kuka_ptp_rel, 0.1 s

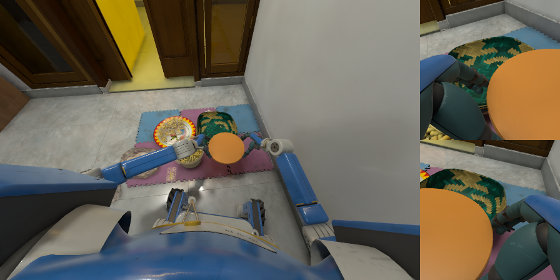R joints 8 20 -14 93 42 -54 16, 546 -120 177, -7 51 -86, 99 10 -2, 96, tips 13 -9 124, 21 102 125, 4 101 125. L joints 19 40 -52 104 9 -45 91, 518 65 176, 8 -52 -85, -98 -19 2, 96, tips 13 9 124, 20 -103 125, 4 -103 125. Torso joints 56. Base. Camera 122 9 834, 56 7 -83, 13 -99 0

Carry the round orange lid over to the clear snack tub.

R: PTP_REL {A1 0.46, A2 -2.05, A3 -1.09, A4 0.08, A5 -2.10, A6 -0.13, A7 1.79}
R: GRIP(92.0)
L: PTP_REL {A1 -0.53, A2 3.46, A3 0.54, A4 0.83, A5 2.15, A6 2.14, A7 -0.42}
SET_torso({t1 -1.0})
